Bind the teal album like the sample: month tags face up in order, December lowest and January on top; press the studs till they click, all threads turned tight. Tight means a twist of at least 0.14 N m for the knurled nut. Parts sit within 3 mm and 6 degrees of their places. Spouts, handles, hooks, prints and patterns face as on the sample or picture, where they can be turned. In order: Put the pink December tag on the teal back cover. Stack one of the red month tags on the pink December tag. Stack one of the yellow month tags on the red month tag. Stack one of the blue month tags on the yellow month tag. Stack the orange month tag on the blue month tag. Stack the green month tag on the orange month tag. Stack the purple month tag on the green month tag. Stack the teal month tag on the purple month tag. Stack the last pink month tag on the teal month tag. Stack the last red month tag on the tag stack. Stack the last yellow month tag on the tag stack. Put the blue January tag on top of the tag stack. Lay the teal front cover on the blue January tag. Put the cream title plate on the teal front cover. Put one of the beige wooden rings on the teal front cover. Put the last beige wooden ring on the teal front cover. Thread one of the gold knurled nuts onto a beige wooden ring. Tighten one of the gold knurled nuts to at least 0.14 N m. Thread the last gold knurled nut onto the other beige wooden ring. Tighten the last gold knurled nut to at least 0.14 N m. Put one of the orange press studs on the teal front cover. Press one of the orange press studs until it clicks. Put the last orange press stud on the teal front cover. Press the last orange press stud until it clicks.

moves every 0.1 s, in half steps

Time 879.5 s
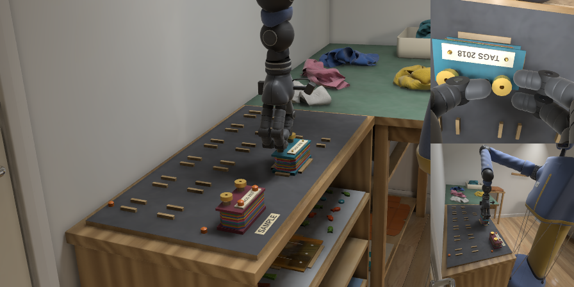C520 R532629599500600500468500405025t500476659i515522660m485523661e591497675

R501498498500400500500
R501496498500398500500e496484492
R500498497500398500500
R500498497500398500500e496484495
R502498497500398500500
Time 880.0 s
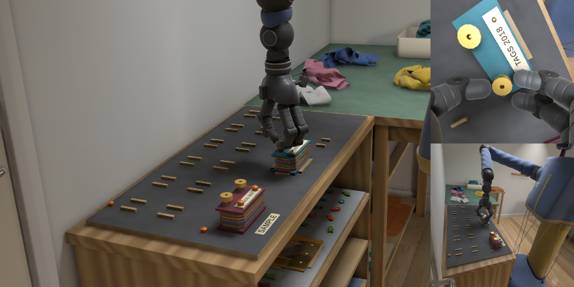C520 R532629599500600500555500417025t500476659i515522660m485523661e590494674

R500496497500398500500e496480492
R500498497500398500500
R500498497500398500500
R501498496500398500500e500484497
R501498498500398500500
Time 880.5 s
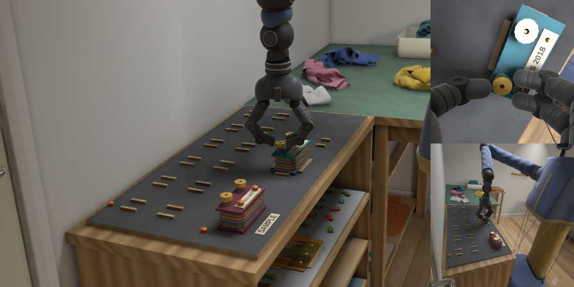C520 R532629599500600500600500494025t500476659i515522660m485523661e589489672

R501496498500398500500e499482494
R500496497500398500500
R500498497500398500500e496480492
R501498498500398500500
R500496497500398500500e497478490
